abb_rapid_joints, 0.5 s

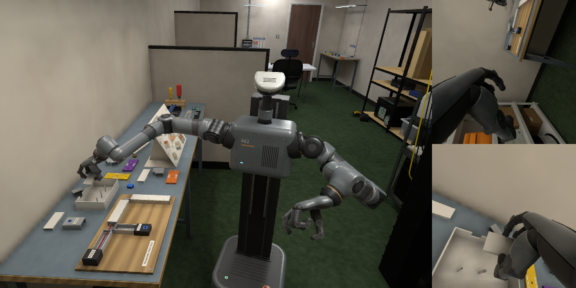R joints -35 84 28 95 49 -82 89, 363 -743 926, -2 -3 -100, -3 -100 3, 21, tips 17 21 107, 26 71 109, 6 46 63, -14 43 56. L joints 22 59 0 129 80 -67 -48, 561 199 1041, 63 -4 -77, -9 99 -13, 35, tips 17 -11 112, 27 -82 114, 6 -44 75, -13 -40 67. Torso joints 579. Base. Camera 1230 131 1626, -87 -27 -42, -30 95 2
T_ROB_R: MoveAbsJ [-35.5,84.5,27.5,95.3,48.8,-82.5,88.9], vmax, fine, tool0;
T_ROB_R: g_MoveTo 20.8;
T_ROB_R: Set_thumb [16.6,21.0,107.5];
T_ROB_R: Set_index [26.2,71.1,108.9];
T_ROB_R: Set_middle [5.6,45.5,63.4];
T_ROB_R: Set_ring [-13.6,43.2,56.5];
T_ROB_L: MoveAbsJ [21.6,58.6,0.1,129.0,79.9,-67.4,-47.6], vmax, fine, tool0;
T_ROB_L: g_MoveTo 34.9;
T_ROB_L: Set_thumb [16.5,-11.5,112.4];
T_ROB_L: Set_index [27.0,-81.7,114.0];
T_ROB_L: Set_middle [5.6,-44.0,75.2];
T_ROB_L: Set_ring [-13.1,-40.3,66.9];
Set_torso [579.3];
Set_base [0.0,0.0,0.0];

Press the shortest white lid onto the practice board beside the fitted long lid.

T_ROB_R: MoveAbsJ [-33.4,85.4,29.0,102.7,59.7,-71.5,64.8], vmax, fine, tool0;
T_ROB_R: g_MoveTo 5.7;
T_ROB_R: Set_thumb [20.2,43.1,99.5];
T_ROB_R: Set_index [24.7,50.5,98.9];
T_ROB_R: Set_middle [5.6,45.5,63.6];
T_ROB_R: Set_ring [-13.4,42.4,56.0];
T_ROB_L: MoveAbsJ [21.9,58.7,0.2,128.9,80.1,-67.6,-47.4], vmax, fine, tool0;
T_ROB_L: g_MoveTo 34.7;
T_ROB_L: Set_thumb [16.6,-11.4,112.4];
T_ROB_L: Set_index [26.6,-82.1,113.9];
T_ROB_L: Set_middle [5.6,-43.8,75.6];
T_ROB_L: Set_ring [-13.1,-40.3,67.0];
Set_torso [576.0];
Set_base [-0.1,0.0,0.0];
